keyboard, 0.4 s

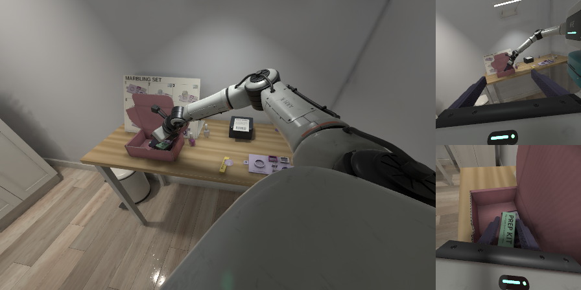R -294 456 569, -61 72 34, 49 0 87, 50. L -403 230 -122, 28 7 96, 95 10 -29, 128. Base. Head -51 40. Camera 492, 0 64 77, 100 0 0

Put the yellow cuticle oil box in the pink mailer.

R> a1 r1
